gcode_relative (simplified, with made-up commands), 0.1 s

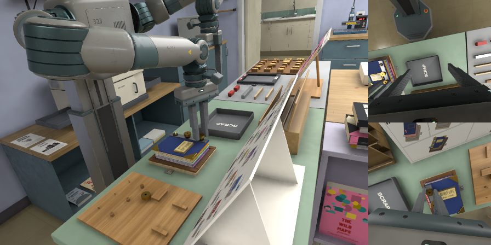R 541 -90 74, 0 0 -100, -41 -91 0, 24. L 459 167 191, 0 0 -100, 0 100 0, 121. Camera 891 -651 431, -53 73 -42, 83 54 -11

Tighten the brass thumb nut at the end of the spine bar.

T1 G91 G1 X0.0 Y0.0 Z0.0 A0.0 B-0.1 C-12.0 S0.0
